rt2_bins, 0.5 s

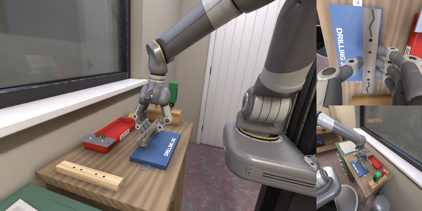R 436 73 934, 6 0 -100, 100 0 6, 24, tips 0 -24 175, 30 23 178, 0 23 177, -30 23 177. Camera 242 616 1200, 29 -91 -29, -95 -32 5

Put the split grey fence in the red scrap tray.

0 185 113 137 115 129 128 239 128 128 128 128 128 128 128 128 128 128 128 128
